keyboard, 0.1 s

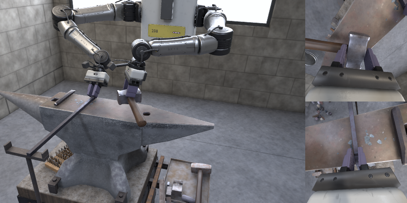R -253 469 973, -18 71 -68, -97 0 25, 14. L -79 407 884, -25 97 -7, -29 0 96, 49. Base. Camera 914, 2 45 89, 100 -4 0

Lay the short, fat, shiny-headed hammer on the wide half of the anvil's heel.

R> x13 L> d22 s7 e2 x10
